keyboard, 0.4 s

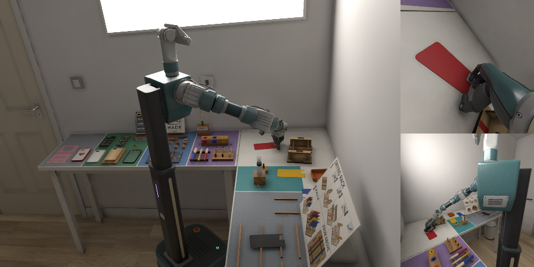R 347 1119 1879, 11 99 1, -3 0 100, 22, tips 16 21 106, 17 73 107, 7 43 74, -10 40 66, -22 39 60. Base. Camera 1115, -5 46 89, 99 11 0

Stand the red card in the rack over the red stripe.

> r1 x7 thumb 0 4 -1 index 1 -5 -1 middle 0 0 -2 little 0 1 -1
